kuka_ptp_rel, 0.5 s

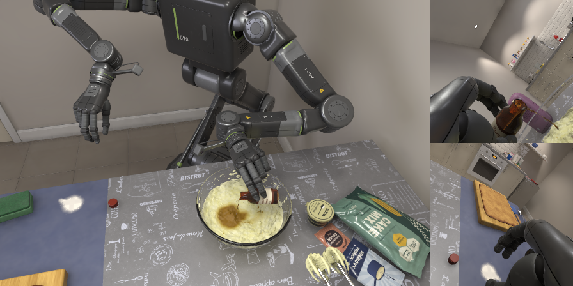R joints 109 30 -113 116 -146 56 -86, 518 -12 180, 28 15 -95, 89 32 31, 38, tips 15 20 125, 24 74 126, 6 73 125, -10 40 66, -22 39 59. L joints 21 59 -42 126 -38 -104 71, 435 444 154, 34 76 -56, -55 -32 -77, 32, tips 16 -22 124, 24 -69 125, 6 -68 126, -10 -43 56, -22 -42 51. Torso joints 249. Camera 888 627 780, -60 -41 -69, -56 83 -1

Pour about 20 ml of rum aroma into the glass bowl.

R: PTP_REL {A1 0.03, A2 0.19, A3 -0.03, A4 0.02, A5 0.01, A6 -0.13, A7 -0.12}
R: GRIP(38.4)
L: GRIP(17.0)
L: SET_index({index_x -0.9, index_y 0.0, index_z 0.2})
